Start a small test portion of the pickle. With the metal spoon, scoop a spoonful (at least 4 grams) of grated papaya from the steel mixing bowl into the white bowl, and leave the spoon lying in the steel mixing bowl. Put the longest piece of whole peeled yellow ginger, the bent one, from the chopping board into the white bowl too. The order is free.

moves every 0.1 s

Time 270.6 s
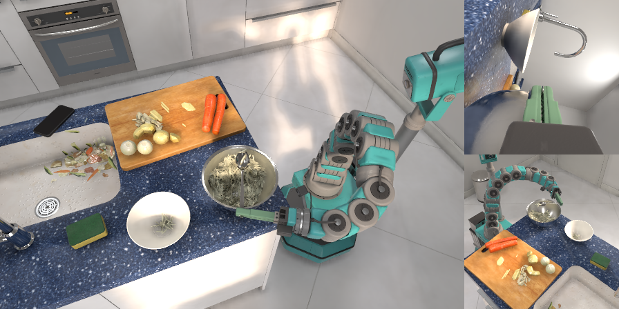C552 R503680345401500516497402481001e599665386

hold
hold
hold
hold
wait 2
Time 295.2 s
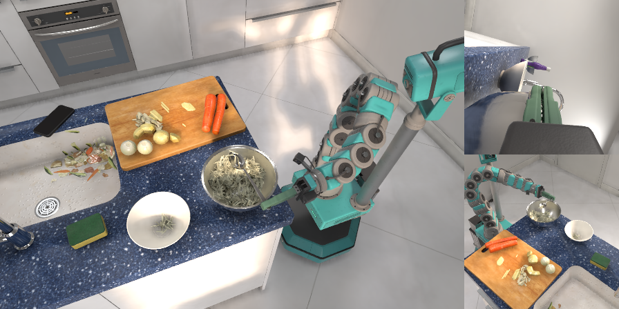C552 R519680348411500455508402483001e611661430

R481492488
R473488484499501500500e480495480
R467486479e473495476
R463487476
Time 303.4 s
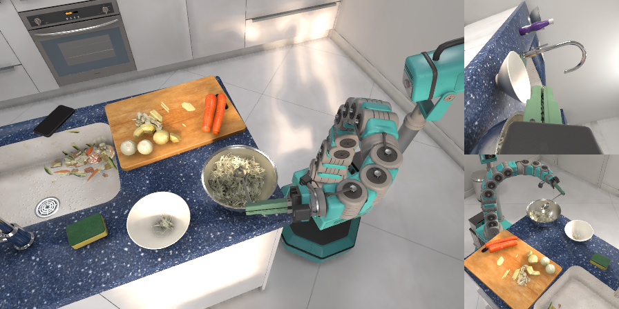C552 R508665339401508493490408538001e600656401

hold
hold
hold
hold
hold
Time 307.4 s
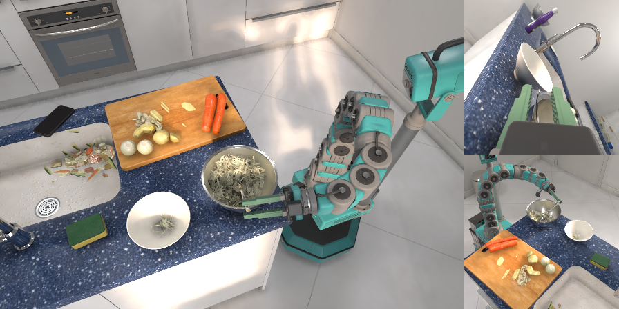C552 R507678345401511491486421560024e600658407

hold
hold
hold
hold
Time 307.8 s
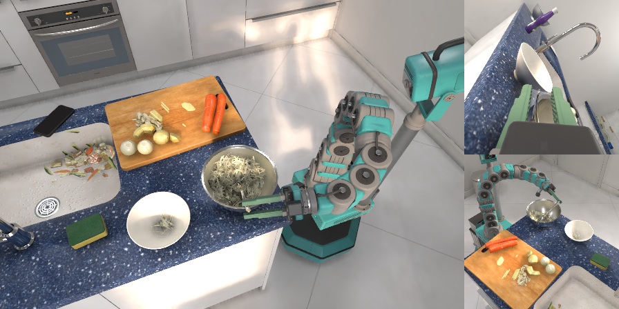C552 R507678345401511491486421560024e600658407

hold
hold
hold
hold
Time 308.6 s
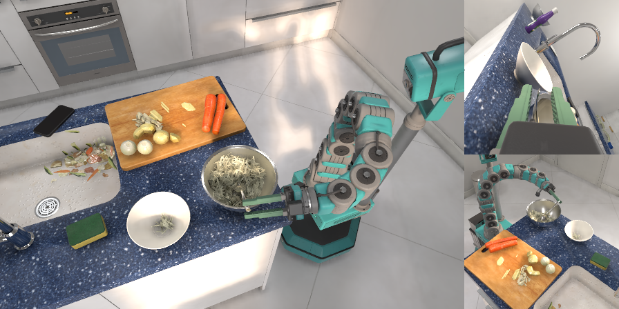C552 R508678345401511491486421560024e600658407

R513497504497500499500
R516496506493501497500
R514495510486503494500
R510494514478504492500
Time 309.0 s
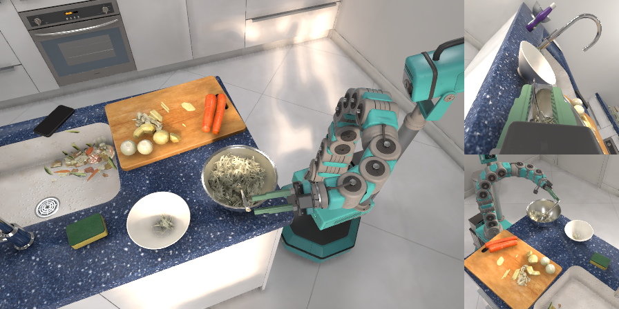C552 R514676348402516491483433572024e603656411

R504493518470506489500e493491519
R499492520465508487500e488490521
R494492521463510487500e488490519
R492493522462512488500e488491518
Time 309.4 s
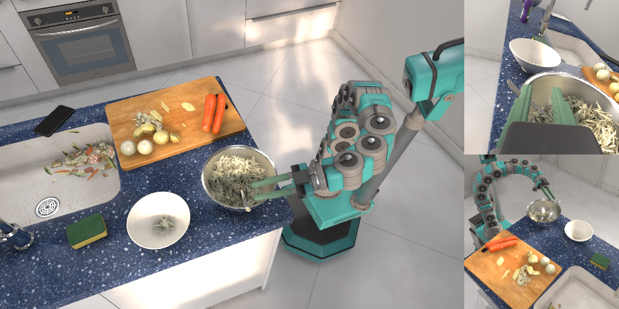C552 R513673357405529492486482597024e599652420

R490493523462513489500
R487493523463515489500
R485493524464516489500
R483494523464517491500
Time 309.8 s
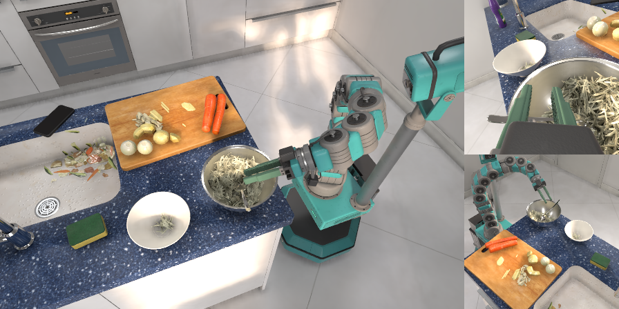C552 R507670367409541493510538592024e594648427

R480494525465519492500e486497510
R478495525465521492500e483497509
R477497526465521492500e483497508
R475497527466522493500e485498508
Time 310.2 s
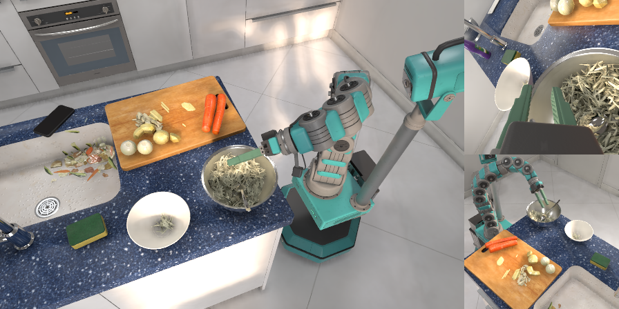C552 R498669378414550497541574553024e587647432

R473497528466523494500e483499507
R472499529467524494519
R470500530467524495500
R468500530467525495500
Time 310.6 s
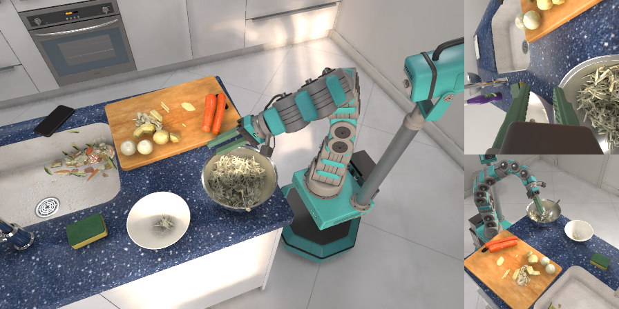C552 R484668390418558500558581493033e579647435

R467503531468525495500
R465505531468525496500
R463508532468525496500
R463508532470524496500
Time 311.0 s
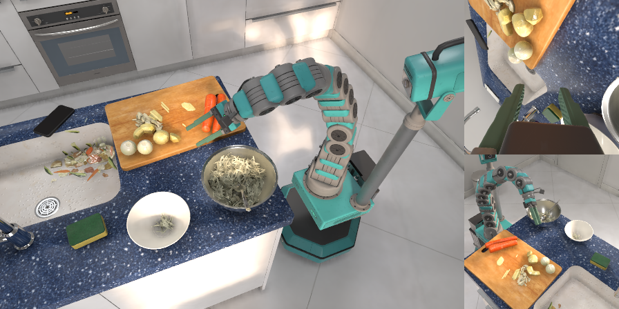C552 R469671403424565500550559436043e568648437

R472507525479517497500
R484504516488510499500
R489503511492507500500e497499499
R489503510493506499500e500496494
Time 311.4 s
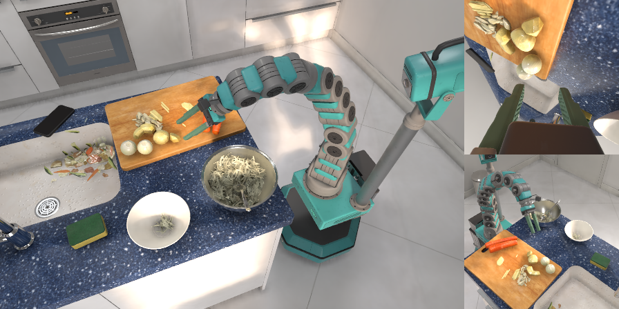C552 R461674410426567499540543419043e562649439

R488504510493506499500e498497493
R489503511492505499500e497498496
R489504511492505499500e496499496
R485505514491506499500e491500498
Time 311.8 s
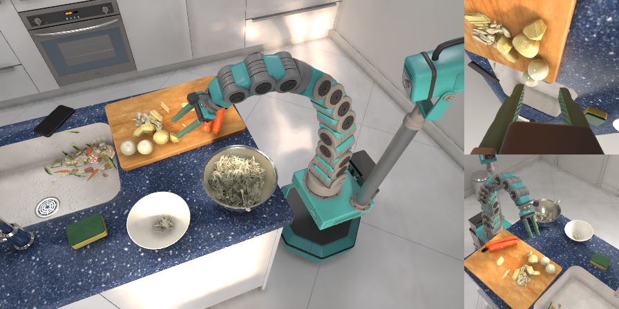C552 R455676414428569498533532411043e560648436

R483506516490506499500e487502501
R482507517490506498500e485503502
R481508517490507498500e483504502
R475511522490506498500e477507510
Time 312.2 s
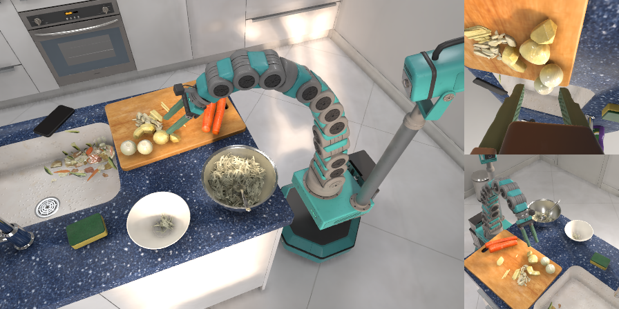C552 R446680421430571495524517405043e553649436

R467515530489505498500e468513521
R464518532490502499500
R467520529494500499500
R477514522497498500500
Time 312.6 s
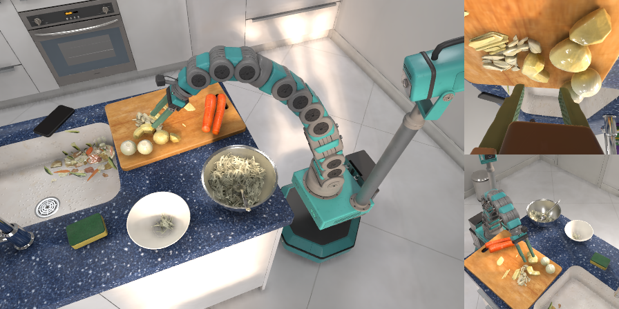C552 R432687434432572488523505403043e539656445

R485510515499498501500
R493505508
R498501503501499501500
hold
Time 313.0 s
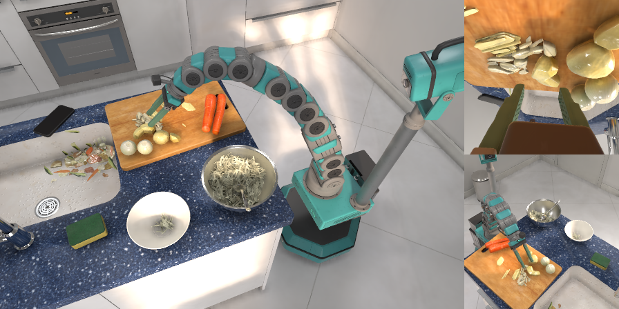C552 R429690437432572487525506403043e535658448

hold
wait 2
R501498500
R502498500
hold
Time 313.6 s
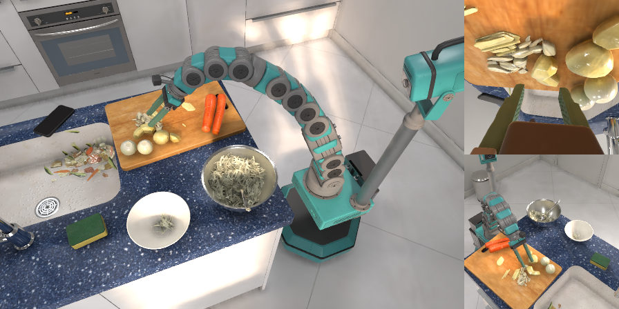C552 R429689437432572487525506403043e535658448

hold
hold
R498502500
R496505500
R492510499
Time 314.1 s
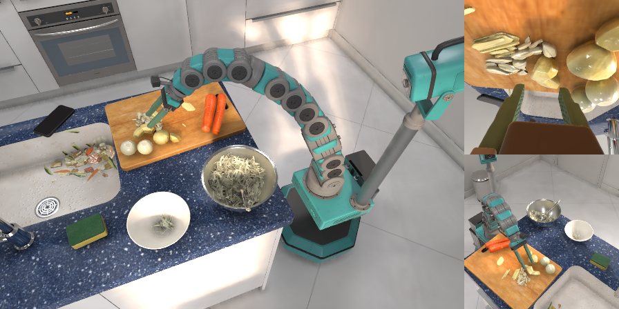C552 R427691436432572487525506403043e534659448

R490513498
R488516498
R489515498
R492512499
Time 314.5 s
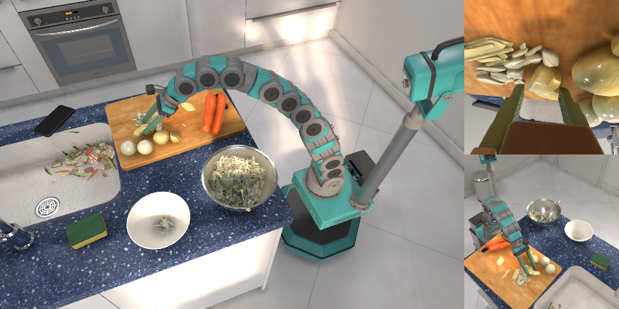C552 R422698435432572487525506403043e530662447

R495508499
R497505500
R499503500
R500501500
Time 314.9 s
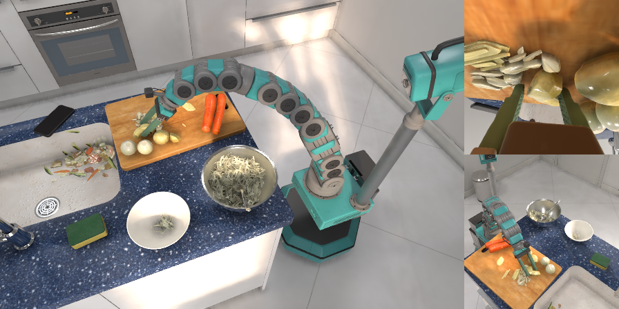C552 R421700435431572487525506403043e529663447

R501500500500500500460
R501500500500500500460
R501499501500500500460
hold
R501499500500500500461
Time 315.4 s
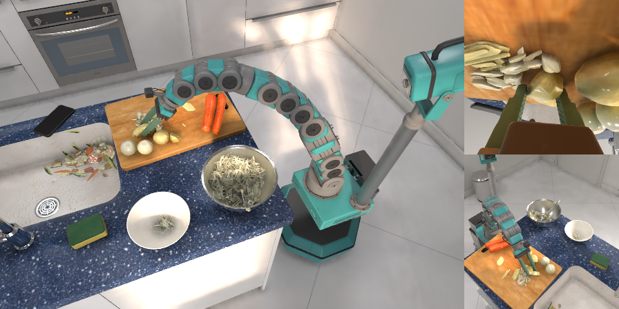C552 R421700435431572487525506403036e529663447

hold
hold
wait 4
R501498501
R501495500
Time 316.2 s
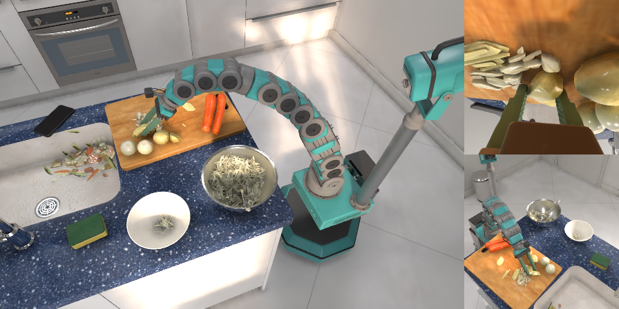C552 R421700435432572487525506403035e529663447

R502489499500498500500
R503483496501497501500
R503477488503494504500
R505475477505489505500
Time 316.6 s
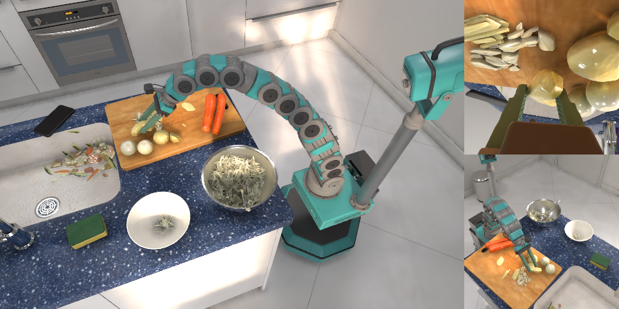C552 R422692431430570484532510406036e529662446

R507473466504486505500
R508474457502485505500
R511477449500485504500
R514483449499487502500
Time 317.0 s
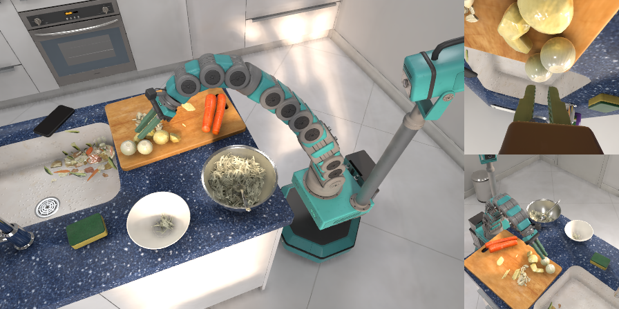C552 R426683411431567471551515415011e529661440

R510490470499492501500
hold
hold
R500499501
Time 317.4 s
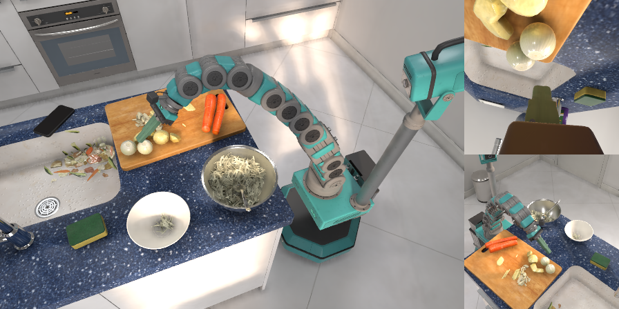C552 R427681406433566467554515417000e530661438

hold
R501499504499501500540
R501499510498504499540
R501501520497509497540
R501505532497514494540
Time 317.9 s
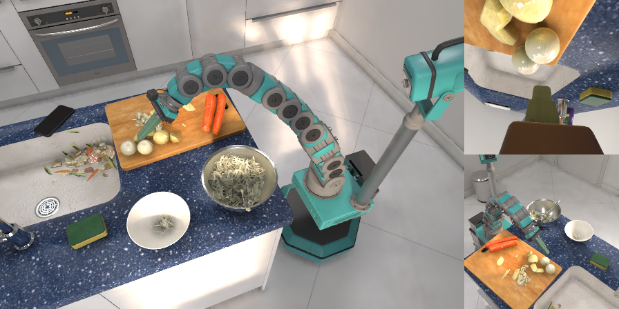C552 R427682411432567470549511414000e530660439

R503510540497518492540
R503515542498519492539
R505515535500515492500
R505513524502510494500
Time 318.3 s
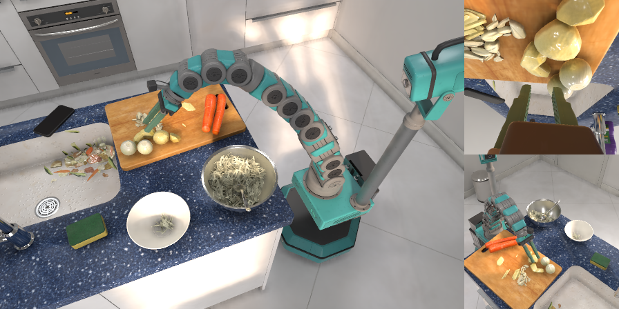C552 R429687427434574485527504404031e531660442

R504509513502505496500
R503503506501502498500
hold
hold
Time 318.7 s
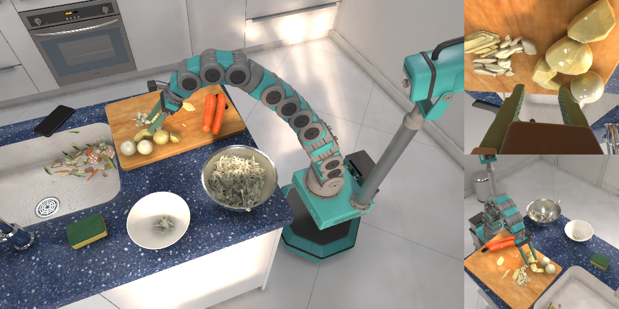C552 R429690431436576489522505403043e530660442

R498501500
R496504499
R492509498
R490513498500499500500
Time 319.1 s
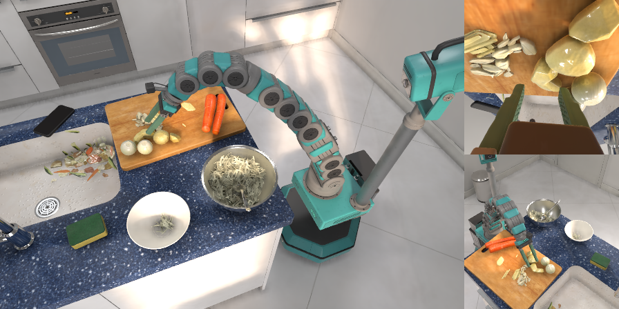C552 R427692430436576489522505403043e528661441

R489516499500498500500
R490515499
R493512499
R496509499
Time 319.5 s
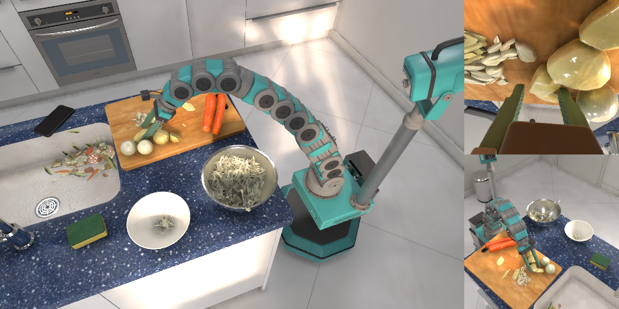C552 R423699429437577488524505403043e525664442

R498505500
R499502500
R500501501500500500494
hold
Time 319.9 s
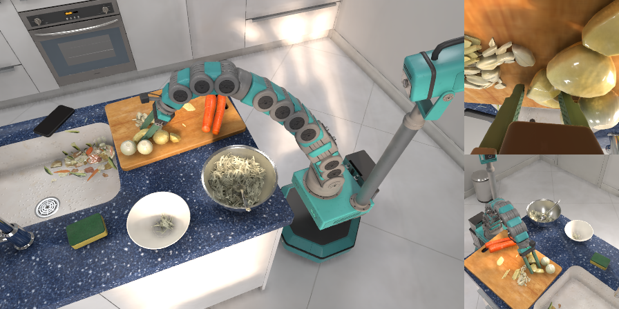C552 R422701429437577488524505403043e525664442

hold
hold
R501499500500500500494
hold
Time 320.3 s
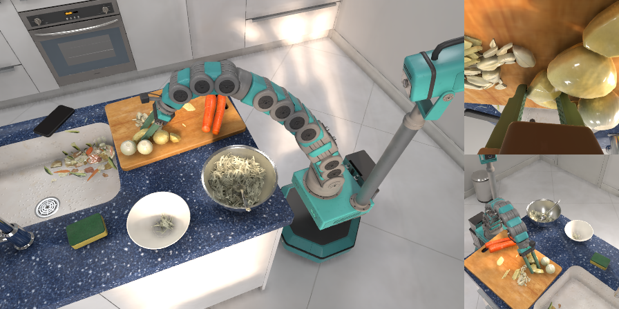C552 R422701429437577488524505403036e525664442

hold
hold
R500497500500500500494
R501495500
R502491501
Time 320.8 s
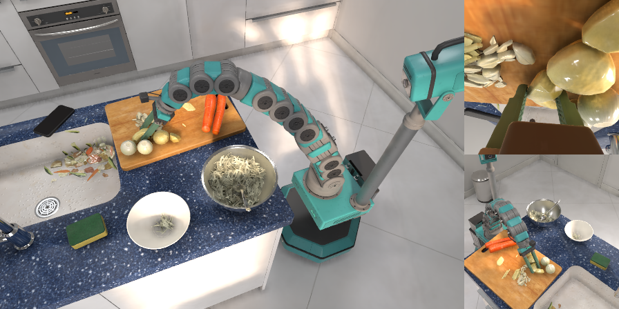C552 R422700429437577488524505403035e524664441

R503486500
R505480496499499501500
R507475491499499502500
R508472480498497503500
